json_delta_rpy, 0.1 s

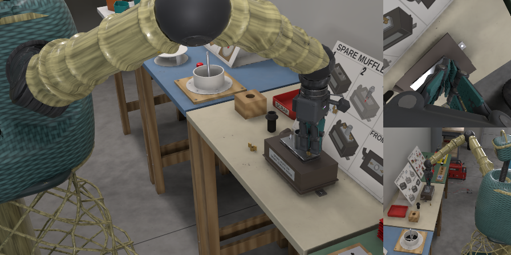R 670 -424 116, 0 1 -100, -85 -53 -1, 3. Base. Camera 44 -1318 812, 28 82 -50, 93 -37 -7

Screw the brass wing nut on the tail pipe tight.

{"arm": {"position": {"x": -0.4, "y": -0.4, "z": -0.1}, "rotation": {"roll": 0.2, "pitch": 0.0, "yaw": -11.7}, "grip": 0.00}}
